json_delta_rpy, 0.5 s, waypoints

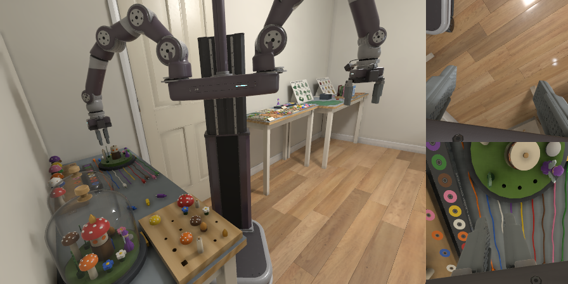R 20 -610 936, 1 0 -100, -71 71 -1, 20. L 66 546 1058, 0 0 -100, 0 100 0, 94. Base. Camera 879 25 1199, -94 -10 -32, -7 99 -8

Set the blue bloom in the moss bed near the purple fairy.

{"right": {"position": {"x": 119.7, "y": 152.2, "z": -19.4}, "rotation": {"roll": 0.2, "pitch": 0.0, "yaw": -14.7}, "grip": 0.31}, "left": {"position": {"x": 0.4, "y": 0.4, "z": -0.2}, "rotation": {"roll": -0.1, "pitch": 0.1, "yaw": 0.0}}}
